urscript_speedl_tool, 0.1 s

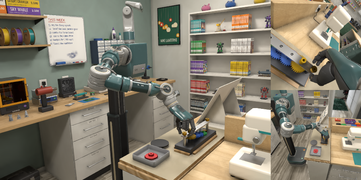R 219 436 1038, -1 100 0, 79 1 -62, 33, tips 15 23 125, 24 70 125, 6 71 125, -10 41 66, -22 39 60. Base. Camera 550, -1 20 98, 100 5 0

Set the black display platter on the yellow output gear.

speedl(in_tool([0.004, -0.001, -0.074, 0.00, 0.00, 0.00]), a=5)
rq_move(164)
set_thumb([-0.005, -0.013, 0.000])
set_index([-0.001, 0.017, 0.000])
set_middle([0.000, 0.011, 0.000])
set_ring([0.000, 0.000, 0.000])
set_little([0.000, 0.000, 0.000])
set_base([0.000, 0.000, 0.00])
